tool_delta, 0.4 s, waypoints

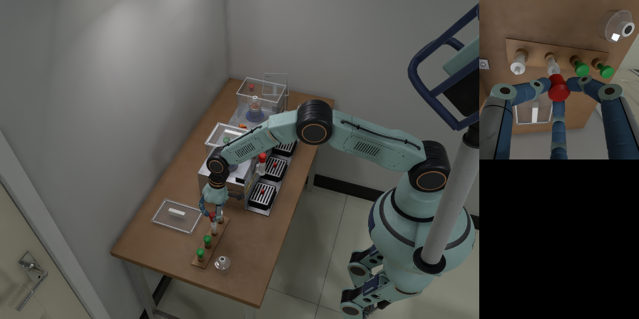R -121 1230 903, -15 98 -16, -64 -22 -74, 24, tips 0 -21 146, 18 9 146, -18 10 145. Base. Camera 2078, -1 72 69, 100 2 0

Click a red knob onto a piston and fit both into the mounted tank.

R500499504500500500485t500514494i483491491m517491490 B501500500
